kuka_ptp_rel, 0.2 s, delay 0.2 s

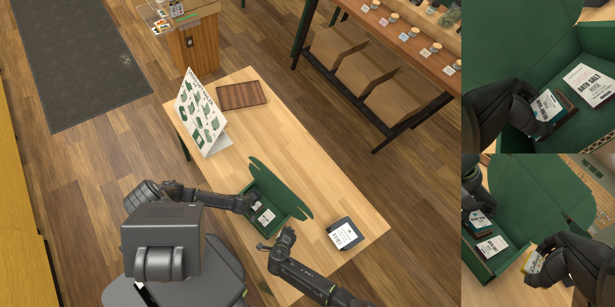R joints 78 47 -135 130 -7 -67 113, 381 -146 153, 14 3 -99, 97 21 14, 41, tips 12 11 105, 17 64 105, 3 64 105, -11 65 101, -23 61 92. L joints 12 20 -54 97 -10 -66 59, 426 51 46, 0 0 -100, -100 2 0, 46, tips 13 -8 104, 18 -67 105, 3 -67 105, -10 -66 102, -23 -63 92. Torso joints 912. Base. Camera 119 -78 1219, 31 31 -90, 72 -69 1

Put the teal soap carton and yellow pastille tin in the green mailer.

R: GRIP(25.8)
L: GRIP(53.0)
L: SET_thumb({thumb_x 0.2, thumb_y 2.2, thumb_z -0.1})
L: SET_index({index_x 0.0, index_y -1.2, index_z 0.0})
L: SET_middle({middle_x 0.0, middle_y -1.1, middle_z 0.0})
L: SET_ring({ring_x 0.0, ring_y -2.7, ring_z 0.0})
L: SET_little({little_x 0.0, little_y -2.8, little_z 0.0})
